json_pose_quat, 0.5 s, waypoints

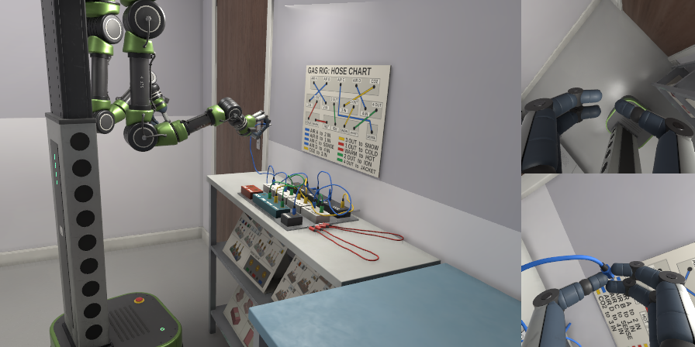R 605 -226 1120, 100 9 -3, 6 -31 95, 0, tips 0 -9 130, 12 12 131, -12 3 128. L 359 341 1058, 11 33 -94, 48 -84 -24, 16, tips 0 17 130, 12 -16 131, -12 -16 130. Base. Camera -448 -1573 1334, 59 77 -24, 80 -60 3
{"right": {"position": [0.605, -0.226, 1.120], "rotation": [0.379, 0.563, 0.446, 0.583], "gripper": 0.000, "thumb": [0.000, -0.009, 0.130], "index": [0.012, 0.012, 0.131], "middle": [-0.012, 0.003, 0.128]}, "left": {"position": [0.359, 0.341, 1.058], "rotation": [0.149, -0.955, -0.239, -0.092], "gripper": 0.016, "thumb": [0.000, 0.017, 0.130], "index": [0.012, -0.016, 0.131], "middle": [-0.012, -0.016, 0.130]}, "base": [0.000, 0.000, 0.000]}

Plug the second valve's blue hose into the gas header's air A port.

{"right": {"position": [0.604, -0.261, 1.124], "rotation": [0.308, 0.728, 0.211, 0.576], "thumb": [0.000, -0.002, 0.126], "index": [0.012, 0.005, 0.128], "middle": [-0.012, 0.002, 0.128]}, "left": {"position": [0.358, 0.341, 1.058], "thumb": [0.000, 0.018, 0.130], "middle": [-0.012, -0.015, 0.131]}}
